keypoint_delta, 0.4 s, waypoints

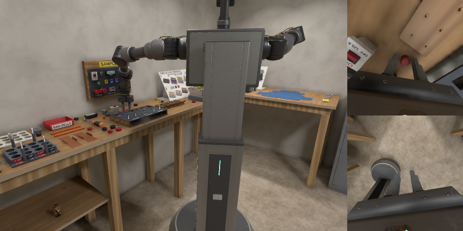R 586 288 1537, 0 100 0, 96 0 28, 27. L -368 454 1567, 0 100 0, 98 0 -18, 39. Base. Camera 1321, 0 30 95, 100 0 0

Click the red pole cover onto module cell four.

R500500500 L500500500462500506538500492 B500500500
